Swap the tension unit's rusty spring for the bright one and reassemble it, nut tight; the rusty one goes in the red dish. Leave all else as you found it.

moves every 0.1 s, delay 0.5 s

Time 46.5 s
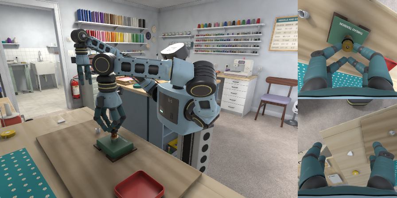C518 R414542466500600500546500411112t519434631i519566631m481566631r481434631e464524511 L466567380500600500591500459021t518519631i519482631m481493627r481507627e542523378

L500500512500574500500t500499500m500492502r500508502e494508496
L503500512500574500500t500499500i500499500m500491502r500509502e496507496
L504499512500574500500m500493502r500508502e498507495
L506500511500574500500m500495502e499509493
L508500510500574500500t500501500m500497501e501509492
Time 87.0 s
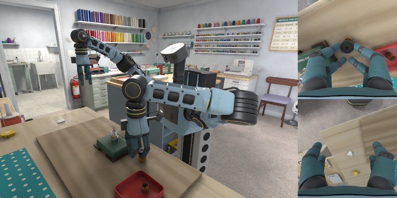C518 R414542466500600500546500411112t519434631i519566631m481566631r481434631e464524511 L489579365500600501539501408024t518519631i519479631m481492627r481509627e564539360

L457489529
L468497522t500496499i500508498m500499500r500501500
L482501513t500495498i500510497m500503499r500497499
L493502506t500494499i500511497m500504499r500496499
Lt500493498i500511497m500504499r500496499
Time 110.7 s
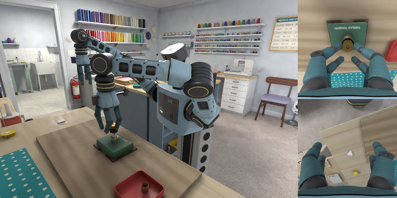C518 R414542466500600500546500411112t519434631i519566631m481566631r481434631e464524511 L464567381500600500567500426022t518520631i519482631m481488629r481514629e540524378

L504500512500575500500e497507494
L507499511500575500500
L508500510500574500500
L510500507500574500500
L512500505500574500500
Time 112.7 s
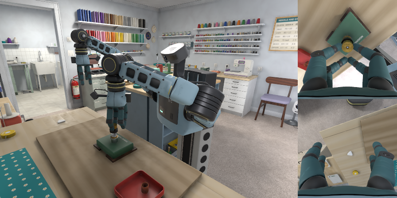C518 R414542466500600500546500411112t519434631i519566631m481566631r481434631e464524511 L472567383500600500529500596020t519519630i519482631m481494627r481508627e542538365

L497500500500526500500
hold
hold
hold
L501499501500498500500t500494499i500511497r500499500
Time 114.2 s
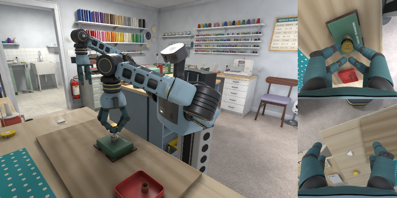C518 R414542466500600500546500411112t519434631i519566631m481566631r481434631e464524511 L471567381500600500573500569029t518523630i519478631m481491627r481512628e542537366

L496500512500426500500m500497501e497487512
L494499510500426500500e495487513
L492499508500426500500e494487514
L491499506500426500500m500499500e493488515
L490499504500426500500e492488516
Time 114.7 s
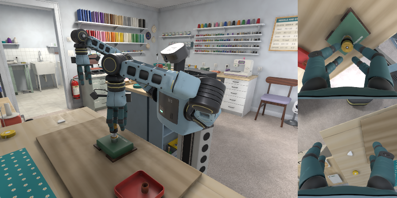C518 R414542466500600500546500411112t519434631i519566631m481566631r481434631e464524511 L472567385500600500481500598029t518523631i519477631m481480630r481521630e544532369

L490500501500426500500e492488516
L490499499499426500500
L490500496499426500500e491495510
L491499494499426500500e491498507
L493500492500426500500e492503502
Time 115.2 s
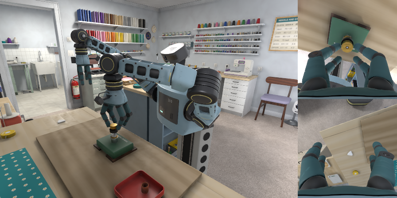C518 R414542466500600500546500411112t519434631i519566631m481566631r481434631e464524511 L469567389500600500403500526029t518523631i519477631m481478631r481523631e542526375

L496500490500426500500e494503501
L499499489500426500500e496504499
L501499489499426500500e498503497
L503499489499426500500e501502497
L505500490500430500500e502503495
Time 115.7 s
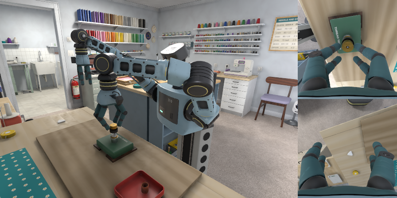C518 R414542466500600500546500411112t519434631i519566631m481566631r481434631e464524511 L464567387500600500434500425029t518523631i519477631m481477631r481523631e539523379

L505500494500451500500e502504495
L503500497500474500500
hold
hold
hold
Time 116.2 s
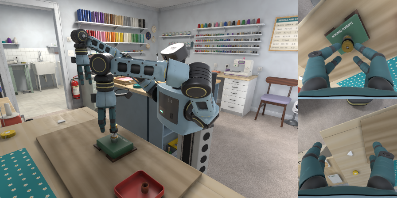C518 R414542466500600500546500411112t519434631i519566631m481566631r481434631e464524511 L463567382500600500539500408029t518523631i519477631m481477631r481523631e539524378

Lt500496500i500505500m500505500r500495500
hold
Lt500495500r500495500
Lt500499499i500502499m500501499r500498499
Lt500496499i500507498m500505498r500494498
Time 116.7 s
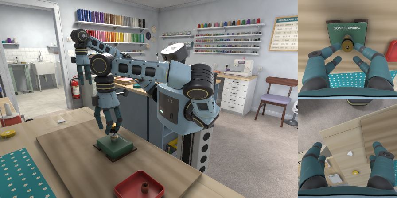C518 R414542466500600500546500411112t519434631i519566631m481566631r481434631e464524511 L464567381500600500567500426029t518523631i519477631m481477631r481523631e540525377

Lt500493498i500512496m500510497r500490496
L501499502500504500500t500492498i500513496m500510497r500489496
L499499505500525500500t500491497i500513495m500509497r500491497
L497499508500549500500i500513495
L497499511500566500500t500491497
L499499512500572500500i500513496
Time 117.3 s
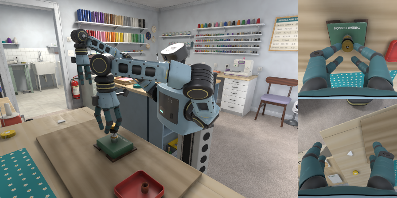C518 R414542466500600500546500411112t519434631i519566631m481566631r481434631e464524511 L464567381500600500567500426022t518519631i519481631m481485629r481514630e540525377

L502499513500574500500
L504499512500574500500e498508494
L506499511501574500500e500507494
L509499510501574500500
L511500508500575500500
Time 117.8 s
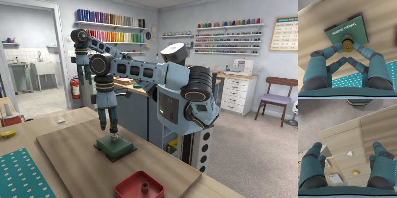C518 R414542466500600500546500411112t519434631i519566631m481566631r481434631e464524511 L463567384500600500515500401021t519519631i519482631m481492627r481506627e537528375

L512500506500575500500
L512500503500574500500
L512499501500574500500e504510491
L512499498500574500500e505510491
L511499496500575500500e504510491
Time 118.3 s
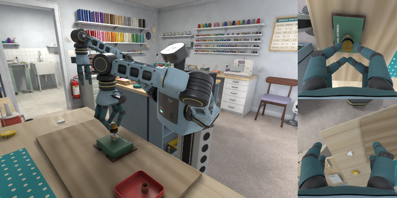C518 R414542466500600500546500411112t519434631i519566631m481566631r481434631e464524511 L465567388500600500418500443021t519519631i519482631m481492627r481506627e538532372

L509500493500575500500e503512491
L508500491500575500500e504506494
L505500490500574500500e503504496
L503499490500574500500e503501498
L500500489500574500500e500501499
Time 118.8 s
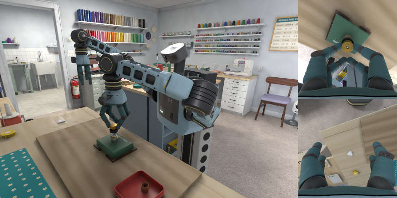C518 R414542466500600500546500411112t519434631i519566631m481566631r481434631e464524511 L470567388500600500419500559020t519518630i519482631m481492627r481506627e540536367

L498499490500575500500e497503500
L495500491500575500500e496500502
L493500492500575500500e493501503
L491499495500575500500e490502503
L491499497500570500500
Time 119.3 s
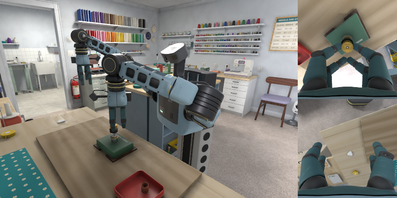C518 R414542466500600500546500411112t519434631i519566631m481566631r481434631e464524511 L472567384500600500507500600020t519518630i519482631m481492627r481506627e542538365

L493500499500549500500
L497500500500526500500
hold
hold
L501499501
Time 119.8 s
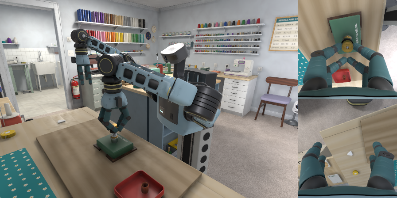C518 R414542466500600500546500411112t519434631i519566631m481566631r481434631e464524511 L469567380500600500596500527020t519518630i519482631m481492627r481506627e539539366

Lt500494499i500511497m500501500r500499500
L501499501499498501500t500498500i500504499
L502499501499493500500t500501500i500499500m500499500r500501500
L505500502500473500500t500503500i500497500m500497500r500503500
L509500504500452500500t500504499i500496500m500496500r500505500
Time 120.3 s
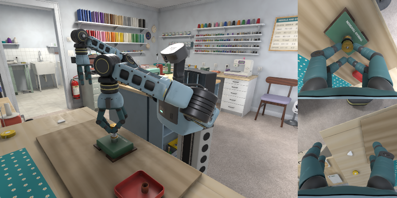C518 R414542466500600500546500411112t519434631i519566631m481566631r481434631e464524511 L468567379500600501600500505021t519518631i519482631m481492627r481507627e538540366

L510499506500436500500m500496500r500504500e510493500
L510499508500430500500t500501500m500493502r500508502e510490502
L508499509500428500500m500492503r500509503e509489503
L507499511500428500500m500491503r500510503e507490504
L504499512500428500500m500493502e504490505
L502499512500428500500r500505501e502489507
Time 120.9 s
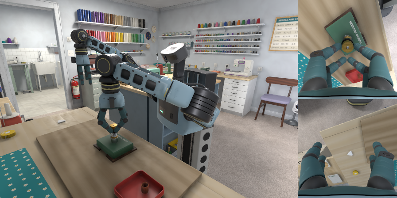C518 R414542466500600500546500411112t519434631i519566631m481566631r481434631e464524511 L470568380500600500591500541028t519522631i519478631m481489627r481510627e540539365

L499500512500428500500e500489509
L497499511500428500500m500498500e499488510
L495499510500428500500e497488511
L493499509500428500500e495488512
L491500507500428500500e494488514
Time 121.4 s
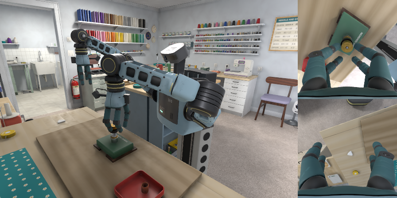C518 R414542466500600500546500411112t519434631i519566631m481566631r481434631e464524511 L472567384500600500496500600030t519523631i519477631m481479631r481521630e544534367

L490500505499428500500e493488514
L490499502499428500500e493489515
L490499500499428500500e492489515
L490499497500428500500e493490515
L491499495500428500500
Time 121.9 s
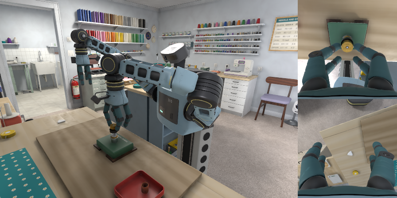C518 R414542466500600500546500411112t519434631i519566631m481566631r481434631e464524511 L470567388500600500410500543030t519523631i519477631m481477631r481522631e543529372

L493500493500429501500e493497507
L495499491499429500500e494501503
L497500490499428500500e495503500
L499499489500428500500e496504498
L502500489500428500500e499503498
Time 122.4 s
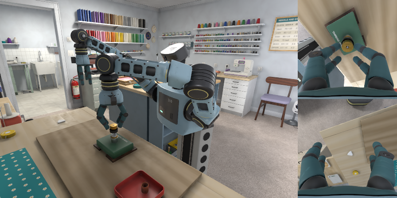C518 R414542466500600500546500411112t519434631i519566631m481566631r481434631e464524511 L465567388501600500414501449030t519523631i519477631m481477631r481522631e540524378

L504499490500432500500e501504495
L504500493500452500500e500504495
hold
hold
hold
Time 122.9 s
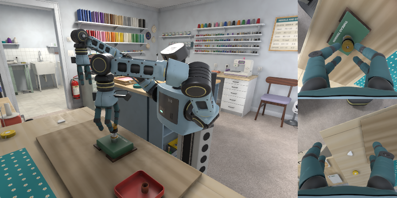C518 R414542466500600500546500411112t519434631i519566631m481566631r481434631e464524511 L463567384500600500504500400030t519523631i519477631m481477631r481522631e539524379

hold
L501499501t500496500i500506499m500504500r500496500
hold
Lt500496500m500504500
Lt500501500i500500501m500504500r500497500
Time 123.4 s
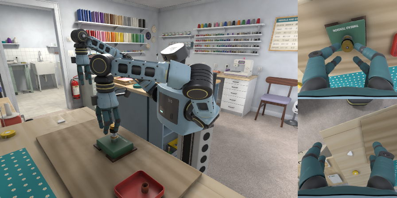C518 R414542466500600500546500411112t519434631i519566631m481566631r481434631e464524511 L464567382500600501554500416030t519523631i519477631m481477631r481522631e539525377

Lt500498499i500504499m500503499r500497499
Lt500494498i500510497m500507498r500493498
L501499501499503500500t500491497i500514495m500510496r500489496
L500499504499522500500
L498499508500543500500t500491498i500514496m500507498r500493498
L498499510500559500500i500514495
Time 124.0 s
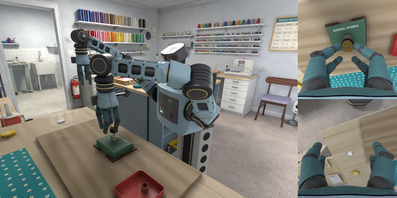C518 R414542466500600500546500411112t519434631i519566631m481566631r481434631e464524511 L464567382500600501554500416024t519520631i519480631m481482631r481518631e539525377

L500499511500564500500m500502500
L502499511500566500500t500491497i500513495
L504499511500566500500
L506500510500567500500e499507494
L508499509500567500500t500492498i500512496m500499500r500501500e501506494
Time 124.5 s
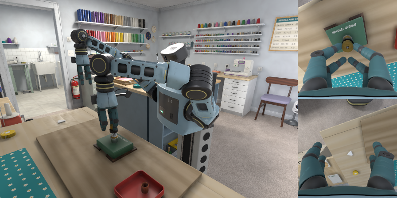C518 R414542466500600500546500411112t519434631i519566631m481566631r481434631e464524511 L463567383500600500516500401020t519519631i519482631m481492627r481507627e538527376

L510499507500566500500e502507493
L510499506500566500500e502509491
L511500504500566500500e503510490
L512500502500566500500e503510490
L512500499500567499500t500494498i500512496e503510491
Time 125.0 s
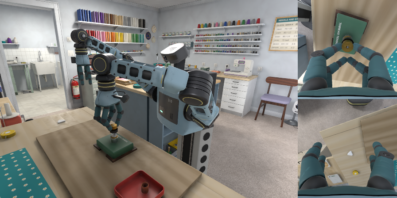C518 R414542466500600500546500411112t519434631i519566631m481566631r481434631e464524511 L465567388500600500425500433020t519518631i519482631m481492627r481507627e538530373

L511500497500567499500r500501500
L510500495500566500500i500511497m500499501
L509500494500566500500r500501501
L507500492500566500500i500512496e501510493
L505500491500565500500e503503497
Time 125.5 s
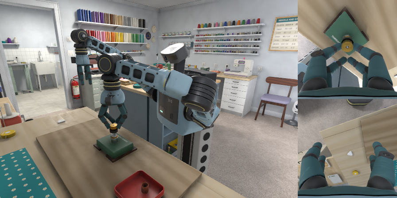C518 R414542466500600500546500411112t519434631i519566631m481566631r481434631e464524511 L469567389500600500404500527020t519518631i519482631m481491627r481508627e540534369

L503499492500559500500e503500499
L502499493500552500500e500501499
L500500494500546500500i501510497e498503499
L499500494500542500500e499499501
L500499497500529500500e500497502
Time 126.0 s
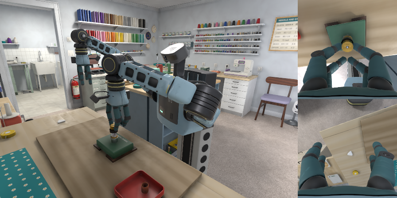C518 R414542466500600500546500411112t519434631i519566631m481566631r481434631e464524511 L472567386500600500461500592020t519518631i519482631m481490628r481509628e541538365

hold
Lt499494498i501510497m500499500r500501500
Lt499495498i501510496
Li501510496
Lt499494498i501511496
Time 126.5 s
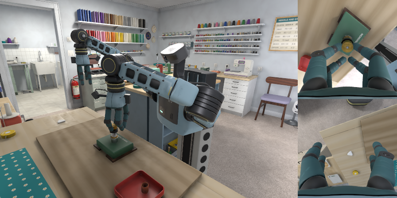C518 R414542466500600500546500411112t519434631i519566631m481566631r481434631e464524511 L472567382500600500537500593021t519518631i519482631m481490628r481509628e542538365

Lt500492498i501514496m500503499r500497499
Li501514495m500504498
Li501514495
Li501514495m500502499r500498499
Lt499493497i501513495m500499500r500500499
Lt499494498i501512496r500501500
Li501511496m500498501
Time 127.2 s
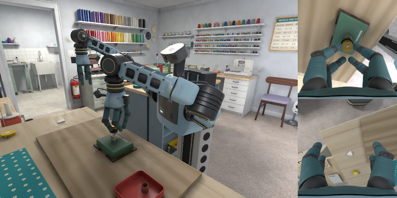C518 R414542466500600500546500411112t519434631i519566631m481566631r481434631e464524511 L472567382500600500540500592020t519518631i519481631m481491628r481508628e542538365

Lt500493498i501513495m500501500r500499500
Lt500484494i501525488m500512494r500488494
Lt500474487i501539476m500526483r500474483
Lt499469482i501545467m500531476r500469476
Li501545467m500529477r500471477
L500498500500509500500i501546467m500530477r500471477
L499498498500523500500t500470483i501546467
L498498497500535500500i501546467
L497499496500541500500e496500501
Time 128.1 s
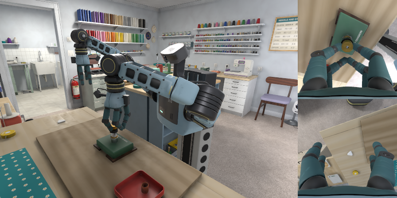C518 R414542466500600500546500411112t519434631i519566631m481566631r481434631e464524511 L472568382500600500540500592018t519516630i519482631m481495626r481504626e542538365

L496499497500543500500e497496503
L495498497500543500500e496498503
L496498498500536500500i501545467e495501502
L498499500500522500500
hold
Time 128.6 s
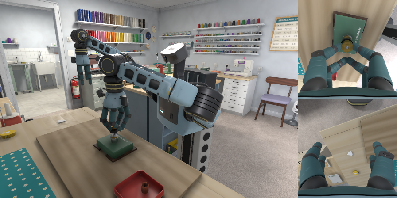C518 R414542466500600500546500411112t519434631i519566631m481566631r481434631e464524511 L471568381500600500573500568018t519516630i519482631m481495626r481504626e541539365

hold
hold
L500497501t500477488i501537478m500523484r500477484
L500494501t500492497i500514495m500508496r500492496
L501485502t500501500i500499500m500499500r500501500
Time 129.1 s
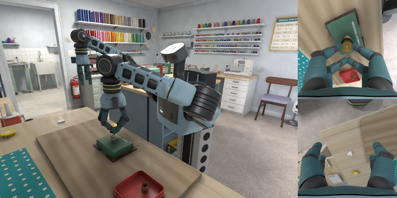C518 R414542466500600500546500411112t519434631i519566631m481566631r481434631e464524511 L470568380500600500593500536018t519516630i519482631m481495626r481504626e540538366

L501473502t499503500i500497500m500497500r500503500
L504458505t500504500i500495500m500496500r500505500e496479517
L508448507t500517501i500484500m500479503r500522503e498471524
L513443510t500527501i500474500m500466504r500535504e504464530
L517443513t500522501m500468504r500532504e508460537
L516451513m500478502r500522502e510462539
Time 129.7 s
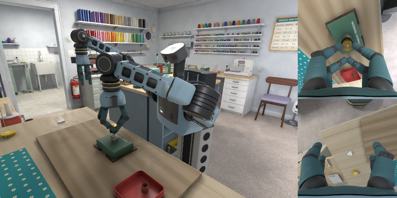C518 R414542466500600500546500411112t519434631i519566631m481566631r481434631e464524511 L469563380500600500593500536021t519518630i519481631m481493627r481507627e539537367

L514461511m500489500r500511500e509468537
L509476507m500494500e505480525
hold
hold
Lr500501500
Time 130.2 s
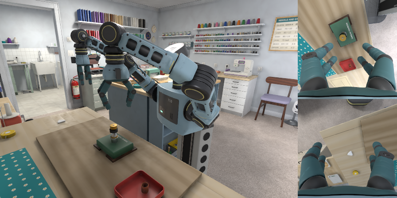C518 R414542466500600500546500411112t519434631i519566631m481566631r481434631e464524511 L474541384500600500593500536072t519545632i519456631m481460631r481540631e542522380

hold
hold
hold
hold
hold
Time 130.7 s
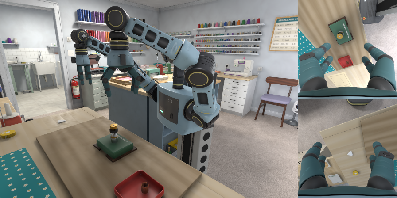C518 R414542466500600500546500411112t519434631i519566631m481566631r481434631e464524511 L476535385500600500593500536075t519546632i519454631m481454631r481545631e543517386

hold
hold
hold
hold
hold
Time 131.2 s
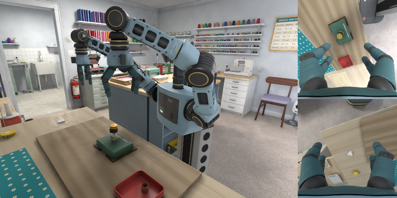C518 R414542466500600500546500411112t519434631i519566631m481566631r481434631e464524511 L476535385500600500593500536075t519546632i519454631m481454631r481546631e543517386

hold
hold
hold
hold
hold
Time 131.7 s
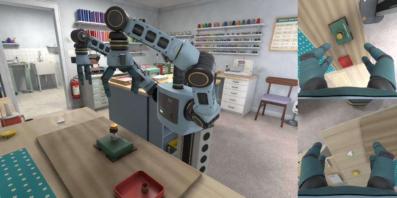C518 R414542466500600500546500411112t519434631i519566631m481566631r481434631e464524511 L476535385500600500593500536075t519546632i519454631m481454631r481546631e543517386

done
